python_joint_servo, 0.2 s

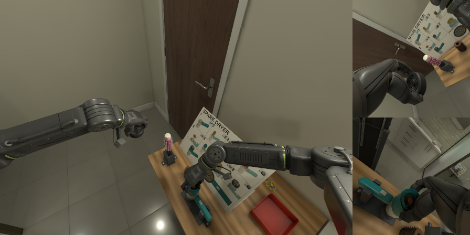R joints 65 40 -101 102 100 -49 -68, 370 -70 137, 0 -2 -100, -45 89 -2, 52, tips 12 6 105, 20 71 105, 5 72 105, -8 33 54, -18 33 48. L joints 71 57 -74 125 52 -66 18, 501 161 342, 24 22 -94, -69 73 0, 52, tips 13 -7 105, 20 -71 105, 5 -72 106, -8 -36 47, -18 -35 42. Torso joints 885. Base. Camera 137 1 760, 72 0 -69, 1 -100 0
right.servo_j([1.139, 0.699, -1.763, 1.772, 1.752, -0.855, -1.187])
right.gripper.move(0.052)
right.move_thumb(0.012, 0.006, 0.105)
right.move_index(0.020, 0.071, 0.105)
right.move_middle(0.005, 0.072, 0.105)
right.move_ring(-0.008, 0.033, 0.054)
right.move_little(-0.018, 0.033, 0.048)
left.servo_j([1.236, 0.995, -1.294, 2.177, 0.906, -1.150, 0.310])
left.gripper.move(0.052)
left.move_thumb(0.013, -0.007, 0.105)
left.move_index(0.020, -0.071, 0.105)
left.move_middle(0.005, -0.072, 0.106)
left.move_ring(-0.008, -0.036, 0.047)
left.move_little(-0.018, -0.035, 0.042)
torso.move(0.885)
base.move(0.000, 0.000, 0.000)

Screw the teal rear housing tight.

right.servo_j([1.092, 0.818, -1.783, 1.957, 1.256, -0.591, -0.383])
right.gripper.move(0.037)
right.move_thumb(0.014, 0.028, 0.102)
right.move_index(0.019, 0.058, 0.104)
right.move_middle(0.005, 0.060, 0.103)
right.move_ring(-0.008, 0.033, 0.052)
right.move_little(-0.017, 0.033, 0.046)
left.servo_j([1.237, 0.993, -1.294, 2.174, 0.906, -1.150, 0.308])
left.gripper.move(0.038)
left.move_thumb(0.013, -0.027, 0.103)
left.move_index(0.019, -0.062, 0.105)
left.move_middle(0.005, -0.062, 0.104)
left.move_ring(-0.009, -0.036, 0.047)
